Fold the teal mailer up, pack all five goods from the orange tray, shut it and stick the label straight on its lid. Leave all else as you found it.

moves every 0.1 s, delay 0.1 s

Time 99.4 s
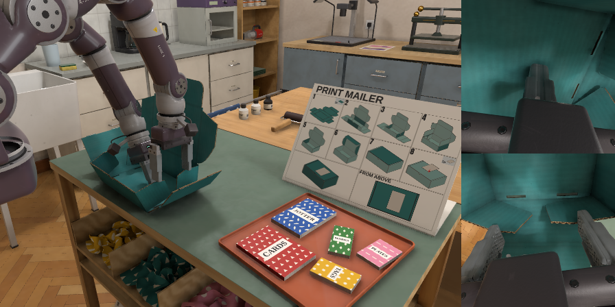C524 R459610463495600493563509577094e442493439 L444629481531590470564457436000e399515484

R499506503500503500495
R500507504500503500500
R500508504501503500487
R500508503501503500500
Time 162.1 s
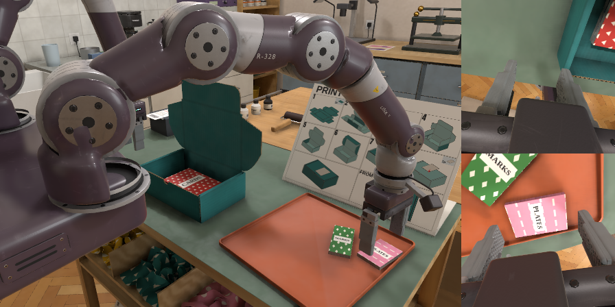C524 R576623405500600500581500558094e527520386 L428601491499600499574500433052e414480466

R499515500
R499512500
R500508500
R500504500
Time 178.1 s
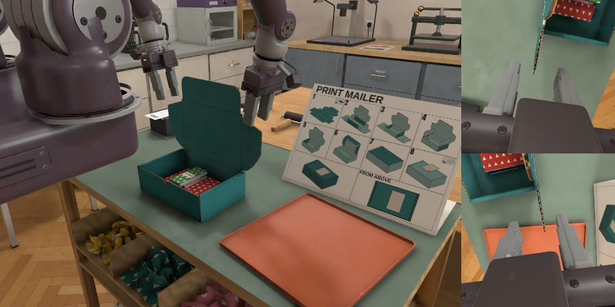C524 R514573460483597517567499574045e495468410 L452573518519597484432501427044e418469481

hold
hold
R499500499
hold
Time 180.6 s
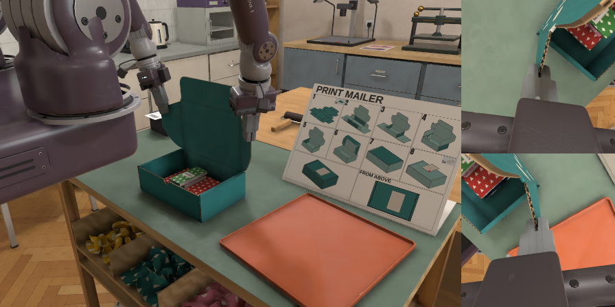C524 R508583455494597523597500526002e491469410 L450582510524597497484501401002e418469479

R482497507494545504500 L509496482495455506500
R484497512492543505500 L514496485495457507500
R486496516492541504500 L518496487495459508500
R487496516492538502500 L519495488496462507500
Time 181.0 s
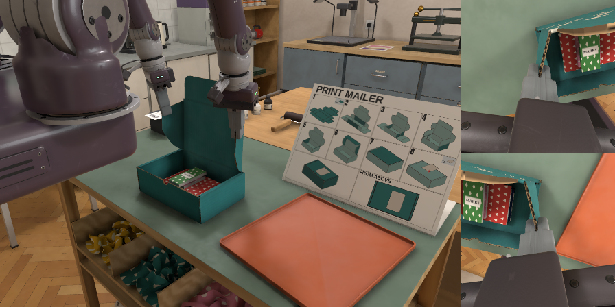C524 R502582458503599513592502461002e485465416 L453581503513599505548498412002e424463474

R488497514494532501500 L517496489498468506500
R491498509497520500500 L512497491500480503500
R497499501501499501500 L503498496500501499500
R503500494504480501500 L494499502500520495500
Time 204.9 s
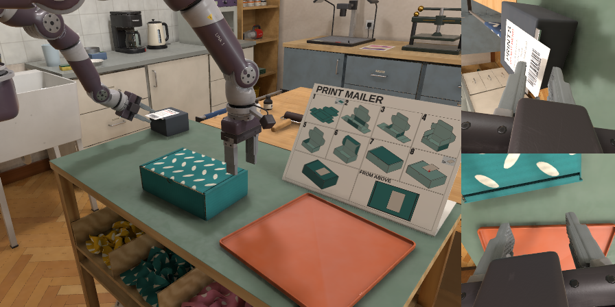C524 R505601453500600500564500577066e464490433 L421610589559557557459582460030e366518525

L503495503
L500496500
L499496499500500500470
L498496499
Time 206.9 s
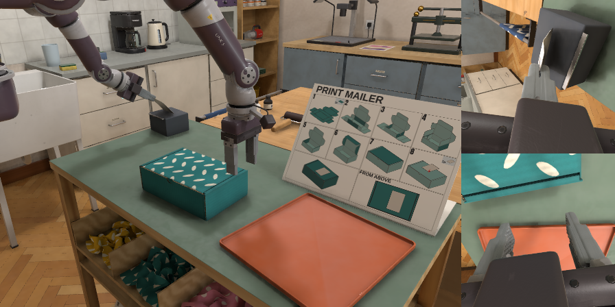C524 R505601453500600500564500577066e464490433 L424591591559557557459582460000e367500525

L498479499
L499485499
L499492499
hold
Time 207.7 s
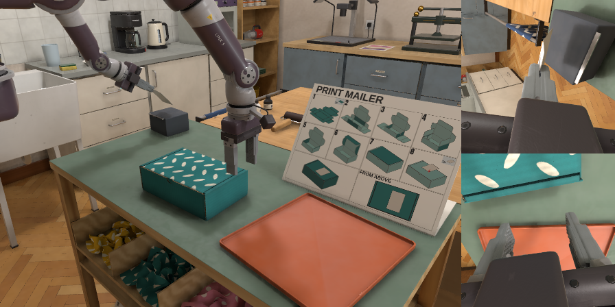C524 R505601453500600500564500577066e464490433 L423585591559558557458582460000e367494525

hold
hold
L498499500
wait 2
L502498493
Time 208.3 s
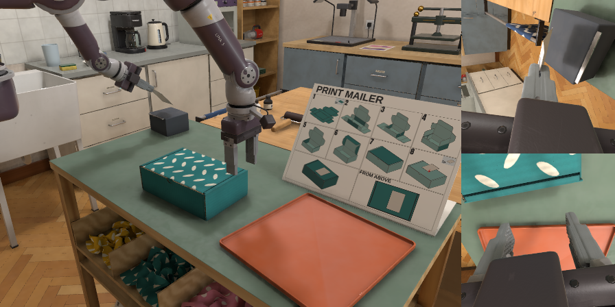C524 R505601453500600500564500577066e464490433 L423585591559558557458582460000e367494525

L505498485
L510498473
L514498463500499500500
L518497457
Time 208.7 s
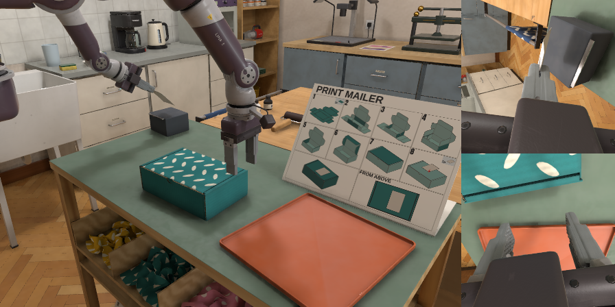C524 R505601453500600500564500577066e464490433 L426584583559557557459582460000e371491520

L519498454500499500500
L519499453500499500500
L518499453500498500500
L518499453
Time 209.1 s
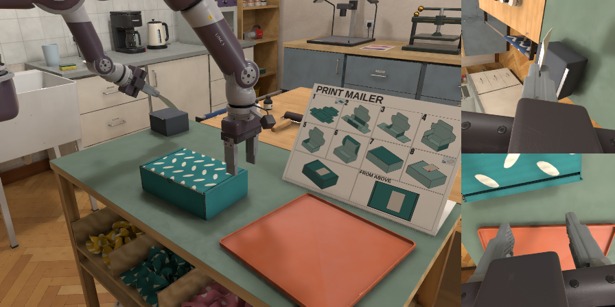C524 R505601453500600500564500577066e464490433 L435584564558557558459582460000e380487509

L518498453500499500500
L519499454
L519499454500499500500
L518500454
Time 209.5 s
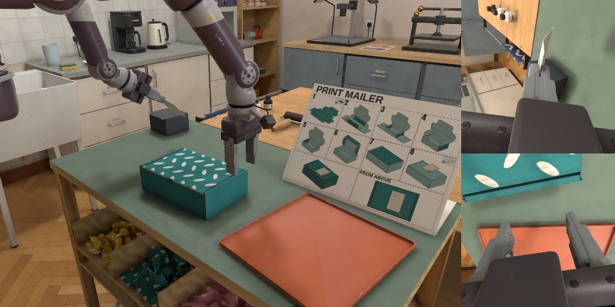C524 R505601453500600500564500577066e464490433 L442583547557557559460582459000e387486499

L518499454500499500500
L518500453499499500500
L518500453499499500500
L518500453500499500500
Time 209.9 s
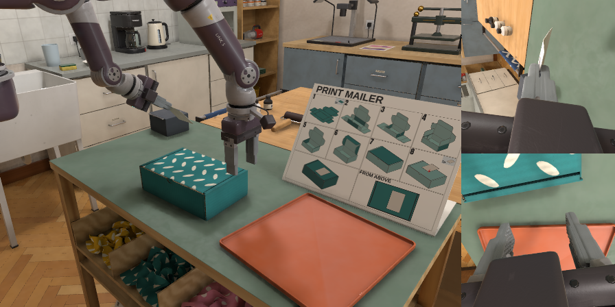C524 R505601453500600500564500577066e464490433 L450584528555558560460582458000e393486484

L518500454500499500500
L518501453500499500500
L518501454500499499500
L518501453500499499500
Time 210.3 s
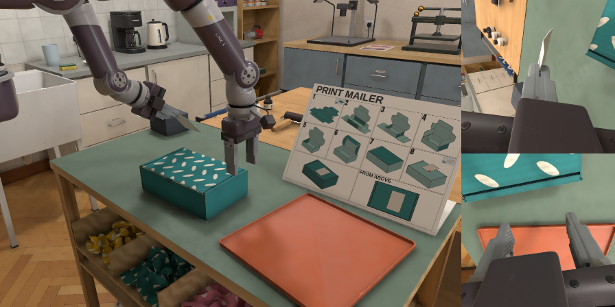C524 R505601453500600500564500577066e464490433 L459584509554558561461582457000e398488469

L518501453500499500500
L518501453
L518502454499499500500
L516502456
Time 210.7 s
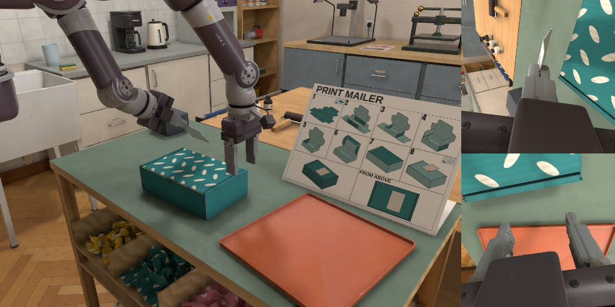C524 R505601453500600500564500577066e464490433 L467585489553557562462582457000e400492455

L515502460
L511501470500500500500
L507500480
L503500490
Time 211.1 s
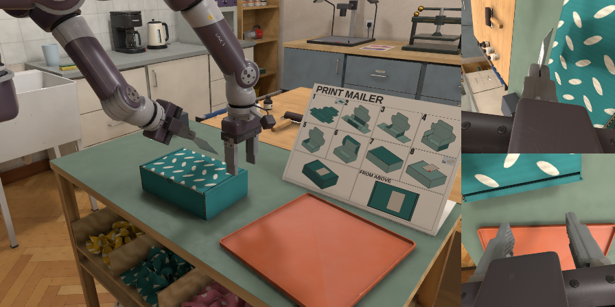C524 R505601453500600500564500577066e464490433 L474586472552558563463582456000e400500443

L500499497500500499500
hold
hold
hold
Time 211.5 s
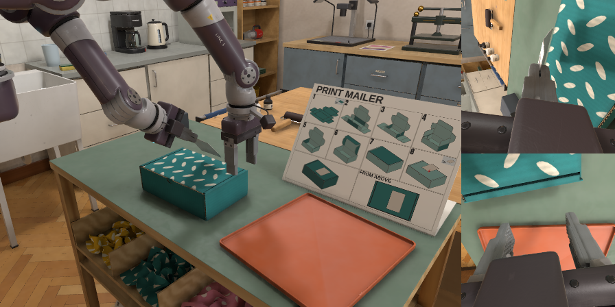C524 R505601453500600500564500577066e464490433 L475586470552557563463582456000e400501443

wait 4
R498498501 L498499501
R497498502 L497499502 B500498500
R495499503 L495499504 B499496500
R494499505 L494499505 B499493500
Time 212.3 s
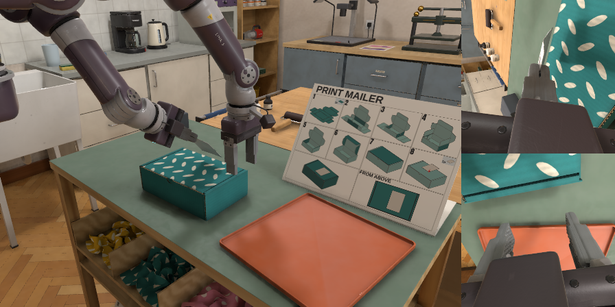C524 R505601453500600500564500577066e464490433 L475586471552557563463582456000e400500443

R493499506 L493498506 B499491500
R492498508 L492498508 B499489500
R491499509 L491499509 B499488500
R490499511 L490499510 B498486500
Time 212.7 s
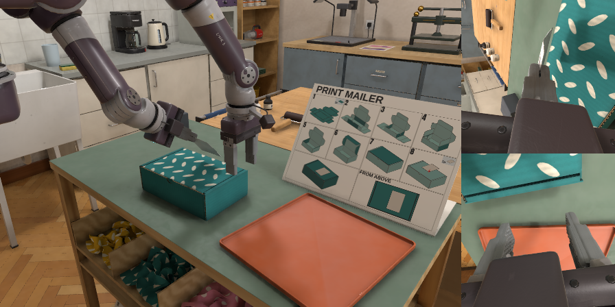C524 R505601453500600500564500577066e466489432 L475586471552557563463582456000e403498441

R489499511 L489499512 B498485500
R488499511 L488499512 B498484500
R488499512 L488498512 B498484500
R488499512 L488499512 B498484500
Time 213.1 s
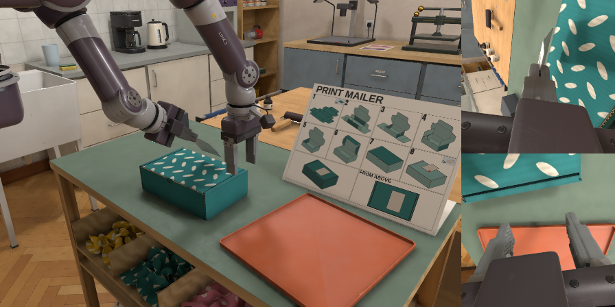C524 R505601453500600500564500577066e468488431 L475586471553557563463582456000e406495440

R488498512 L488499512 B498484500
R488498512 L488499512 B499484500
R490498511 L490499511 B499486500
R491499509 L490499510 B499487500
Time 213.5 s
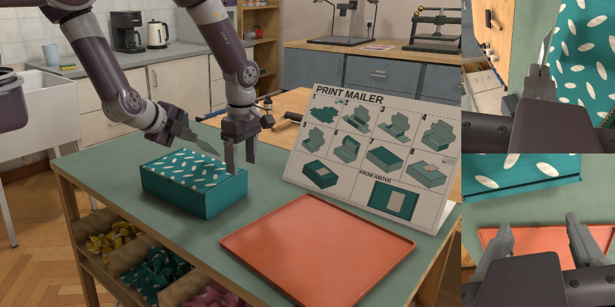C524 R505601453500600500564500577066e470487429 L475586470553557563463582456000e411492437

R491499508 L491499509 B498489500
R492499507 L492498507 B499490501
R493498505 L493499505 B499492500
R495499504 L495499504 B499495500
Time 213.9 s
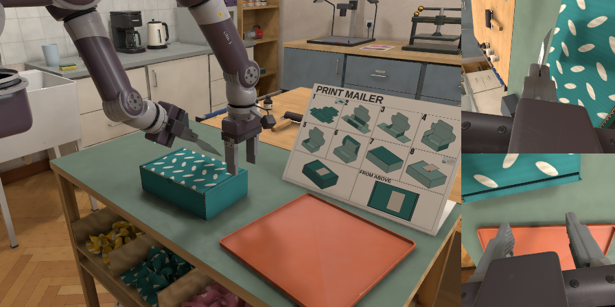C524 R505601453500600500564500577066e471487428 L475586471552557563463582456000e413491436

R497499502 B499497500
hold
hold
hold
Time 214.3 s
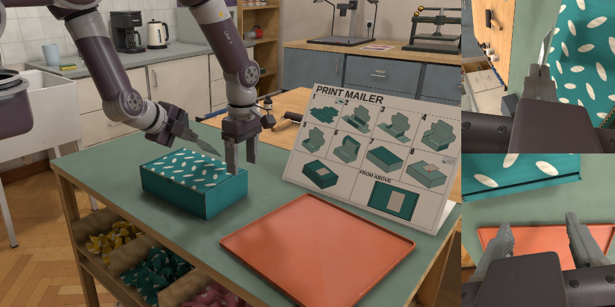C524 R505601453500600500564500577066e471487428 L475586470552557563463582456000e414491436

L498501500
L498504500
L498508501
L498511501
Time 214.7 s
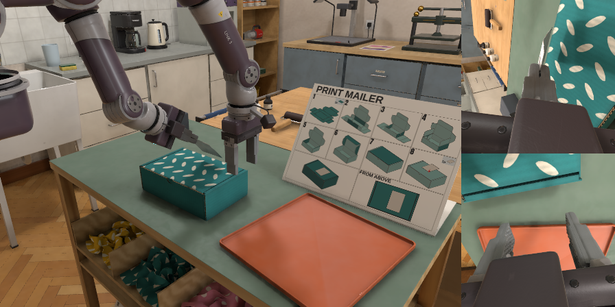C524 R505601453500600500564500577066e471487428 L475588470552557563463582456000e414492436

L498513501
L497512501
L496510500500499500500
L496509498
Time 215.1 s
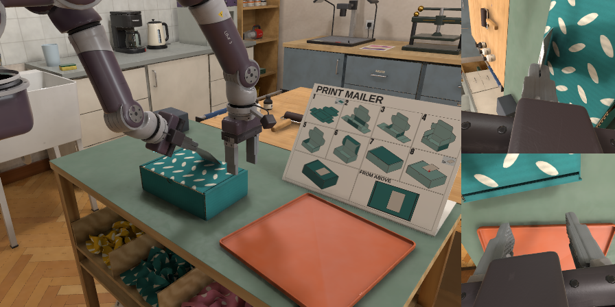C524 R505601453500600500564500577066e471487428 L475593471552557563463582456000e415497436

L495509495
L494509494
L494510495
L494511495
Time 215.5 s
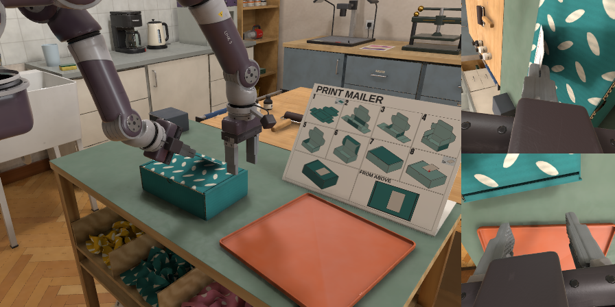C524 R505601453500600500564500577066e471487428 L473598469551557564463582456000e415501434

L494511495
L495511495
L496512496
L496512497
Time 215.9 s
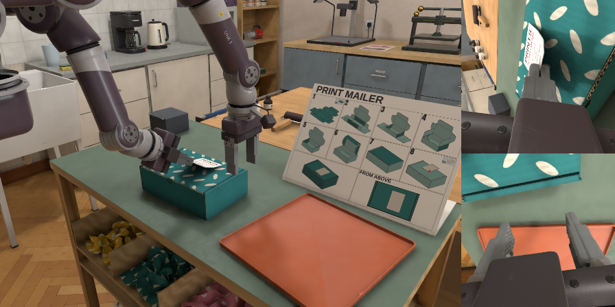C524 R505601453500600500564500577066e471487428 L471603467551557564463582456000e415506433

L496510497
L496508497
L497505498
L497502498
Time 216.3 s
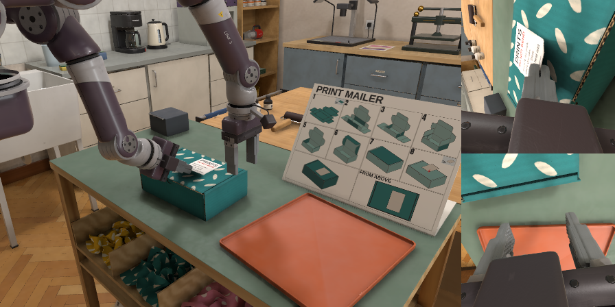C524 R505601453500600500564500577066e471487428 L470607466551557564463582456000e414510432

L498499499
L498497499499500499514
hold
L498498500500500500500
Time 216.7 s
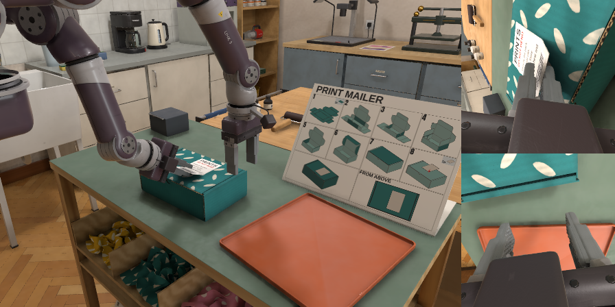C524 R505601453500600500564500577066e471487428 L470607466552557563464582455015e414509432

hold
L499499500
hold
hold
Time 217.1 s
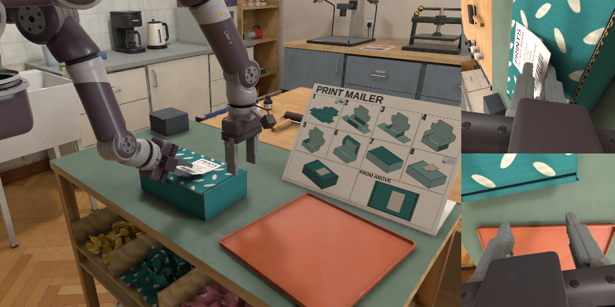C524 R505601453500600500564500577066e471487428 L470607466552557563464582456015e414509432

hold
L497499498
L495499496
L492499492
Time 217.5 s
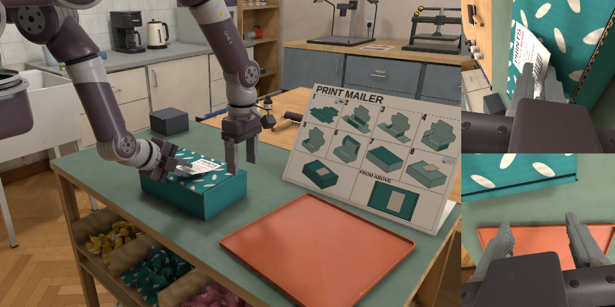C524 R505601453500600500564500577066e471487428 L470607465552557563464582456015e414509431

L489498489
L486497488
L483495488
R498499501 L473493493500501500500
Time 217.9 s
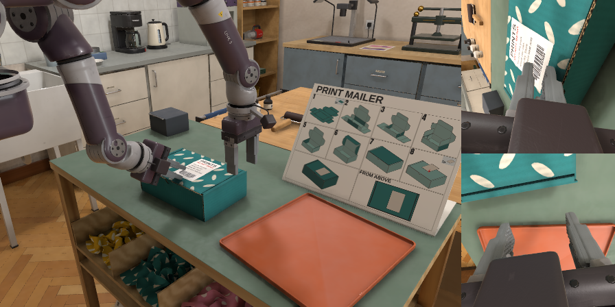C524 R505601453500600500564500577066e471487428 L465606461552557563464582456015e413508428

R496499502 L465489499
R488499506 L458488509
R479499512 L455487518
R469499518 L454488525
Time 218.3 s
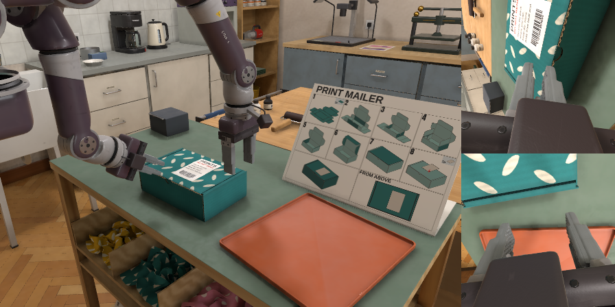C524 R502601454500600500564500577066e471487429 L451602461553558562463582456015e411501426

R462501523 L455489529500499500540
R459503525 L457490530501499500540
R458506525 L460490529501499500540
R461511523 L469492523501500500520
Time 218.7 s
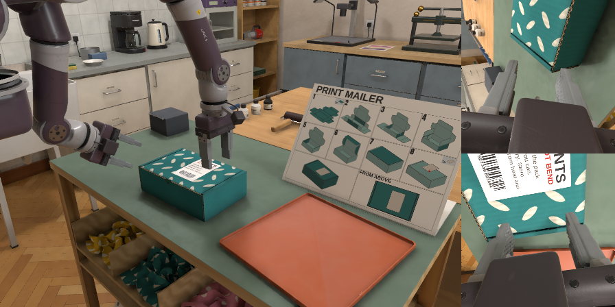C524 R485603465500600499564500577066e461485439 L431597474552558563463582456059e409496436

R465515520 L479495515
R474518514501499500500 L489497508
R484518508
R492514504 L499499500500499500500
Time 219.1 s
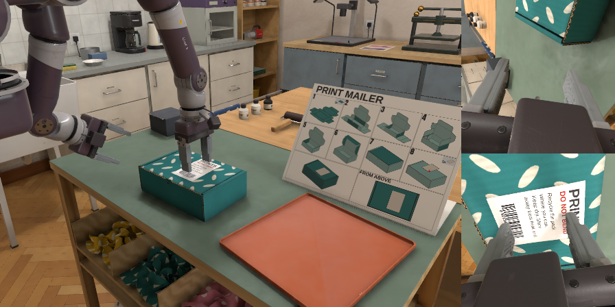C524 R474610471500600499563500577066e455490445 L425596478553557563463582456070e409495440

R497507501
R499501500
R499498499
R499496499
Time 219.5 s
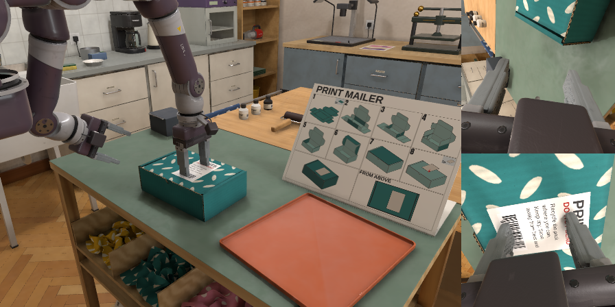C524 R473611472500600500564500577066e454492445 L425596478552558563463582456070e409495440

R499494500500500500460
R499495500500500500460
R499498499500500500460
R499499499500500500475
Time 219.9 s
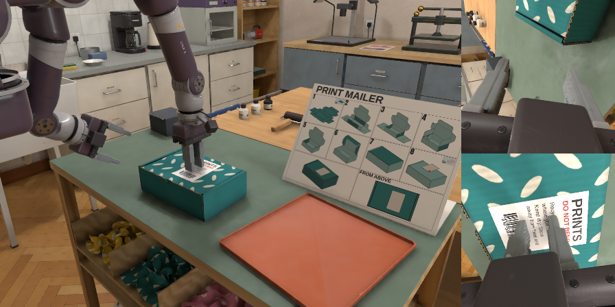C524 R473610472500600500564500577026e454491445 L425596478552558563463582456070e409495440

hold
hold
R499500500
R499501500
R499503500
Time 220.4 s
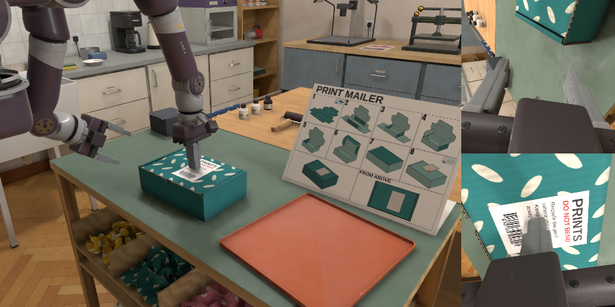C524 R473610472500600500564500577000e454491445 L425596478552558563463582456070e409495440

R499503499500501500500
R500501498500503500500
R501489495500509500500
R503477490500517500500
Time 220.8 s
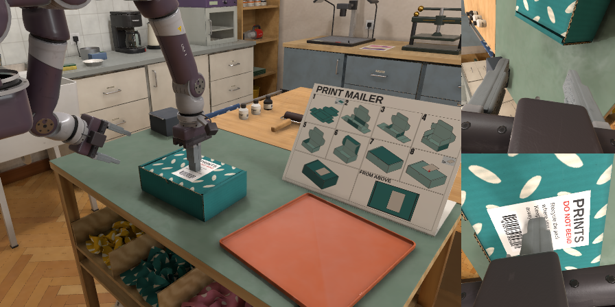C524 R474610471500600500568500573000e455490445 L425596478552558563463582455070e409495440

R507467479500525500500
R511463468500530500540
R515466459500530500540
R518472452500528500540
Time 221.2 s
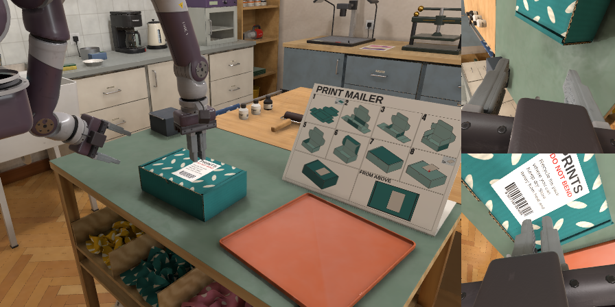C524 R479596459501600501591499542041e458475436 L425596478552558563463582456070e409495440

R519480450499524500540
R518485452499520500538
R514490462499515501500
R509494474499510500500
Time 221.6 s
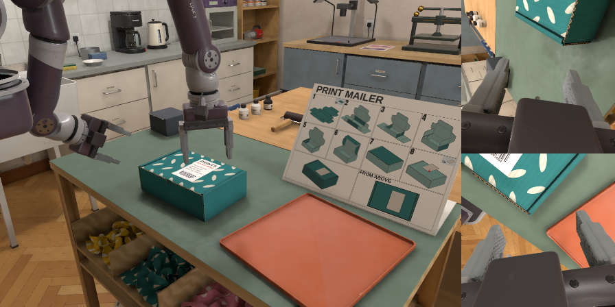C524 R486590441500600501599500513090e465468424 L425596478552558563463582456070e409495440

R504497487
hold
hold
R499499500500500500500
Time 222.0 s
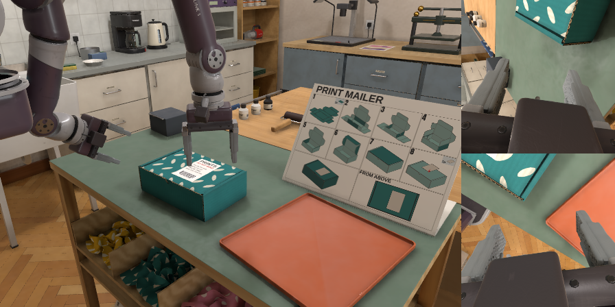C524 R487589438500600500600500510090e466467422 L425596478552558563463582456070e409495440

hold
hold
hold
hold
L498500500
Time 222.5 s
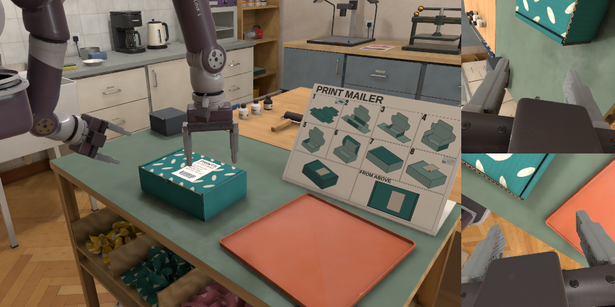C524 R488589437500600500600500509090e466467422 L425596478552558563463582456070e409495440

hold
hold
hold
hold
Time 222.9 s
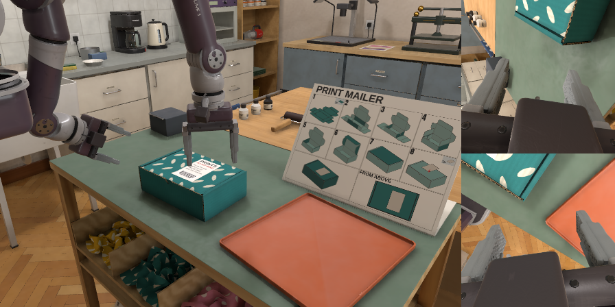C524 R488589437500600500600500510090e466467422 L425596478552558563463582456070e409495440

hold
hold
hold
hold
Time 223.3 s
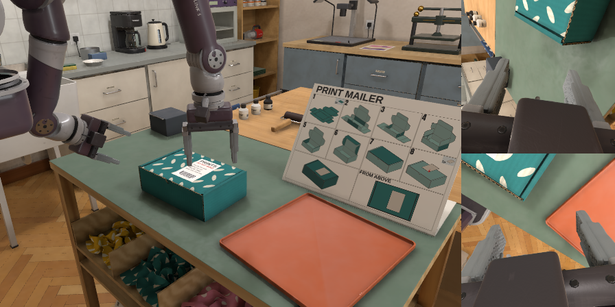C524 R488589437500600500600500510090e466467422 L425596478552558563463582456070e409495440

hold
hold
hold
hold
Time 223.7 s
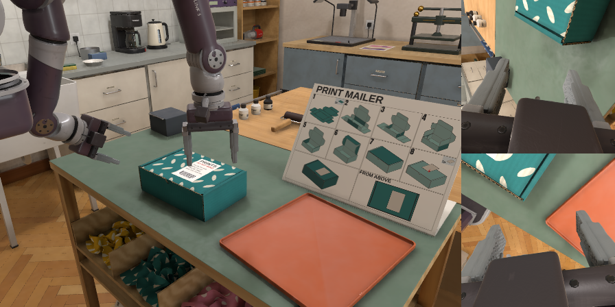C524 R488589437500600500600500510090e466467422 L425596478552558563463582456070e409495440

done
